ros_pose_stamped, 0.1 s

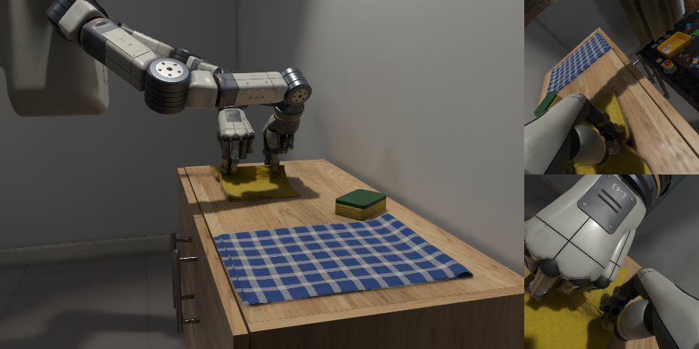R 475 -207 39, 0 0 -100, 1 100 0, 0, tips 16 37 125, 24 50 125, 5 51 125, -10 41 58, -22 41 52. L 367 -205 39, -2 -1 -100, 0 100 -1, 0, tips 14 -39 125, 24 -50 126, 6 -52 126, -10 -41 58, -22 -40 52. Camera 179 -1264 309, 24 94 -25, 97 -24 0
right_pose: {position: {x: 0.4746, y: -0.2069, z: 0.0391}, orientation: {x: 0.006, y: 1.000, z: 0.002, w: 0.001}}
right_gripper: {position: 0.0000}
right_thumb: {thumb_x: 0.0155, thumb_y: 0.0371, thumb_z: 0.1250}
right_index: {index_x: 0.0241, index_y: 0.0504, index_z: 0.1255}
right_middle: {middle_x: 0.0054, middle_y: 0.0508, middle_z: 0.1250}
right_ring: {ring_x: -0.0100, ring_y: 0.0410, ring_z: 0.0576}
right_little: {little_x: -0.0216, little_y: 0.0408, little_z: 0.0523}
left_pose: {position: {x: 0.3674, y: -0.2054, z: 0.0394}, orientation: {x: -0.001, y: -1.000, z: 0.006, w: 0.011}}
left_gripper: {position: 0.0000}
left_thumb: {thumb_x: 0.0138, thumb_y: -0.0387, thumb_z: 0.1249}
left_index: {index_x: 0.0237, index_y: -0.0502, index_z: 0.1256}
left_middle: {middle_x: 0.0060, middle_y: -0.0519, middle_z: 0.1258}
left_ring: {ring_x: -0.0097, ring_y: -0.0409, ring_z: 0.0577}
left_little: {little_x: -0.0215, little_y: -0.0405, little_z: 0.0522}

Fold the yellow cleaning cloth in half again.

right_pose: {position: {x: 0.4748, y: -0.2102, z: 0.0741}, orientation: {x: 0.006, y: 1.000, z: -0.002, w: 0.000}}
right_thumb: {thumb_x: 0.0167, thumb_y: 0.0551, thumb_z: 0.1185}
right_index: {index_x: 0.0211, index_y: 0.0409, index_z: 0.1214}
right_middle: {middle_x: 0.0052, middle_y: 0.0437, middle_z: 0.1211}
right_ring: {ring_x: -0.0100, ring_y: 0.0413, ring_z: 0.0569}
right_little: {little_x: -0.0216, little_y: 0.0418, little_z: 0.0513}
left_pose: {position: {x: 0.3675, y: -0.2088, z: 0.0744}, orientation: {x: -0.001, y: -1.000, z: 0.015, w: 0.013}}
left_thumb: {thumb_x: 0.0162, thumb_y: -0.0568, thumb_z: 0.1184}
left_index: {index_x: 0.0221, index_y: -0.0426, index_z: 0.1228}
left_middle: {middle_x: 0.0054, middle_y: -0.0437, middle_z: 0.1218}
left_ring: {ring_x: -0.0097, ring_y: -0.0417, ring_z: 0.0562}
left_little: {little_x: -0.0212, little_y: -0.0407, little_z: 0.0521}
